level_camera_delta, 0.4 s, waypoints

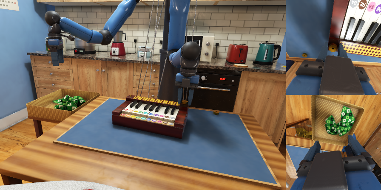R -466 174 1002, 0 100 0, -15 0 99, 94. L 199 291 753, 0 100 0, -94 0 35, 34. Base. Camera 401, 1 33 94, 100 -3 0

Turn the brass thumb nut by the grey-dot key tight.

R500500500 L501500500500394500500 B500500500
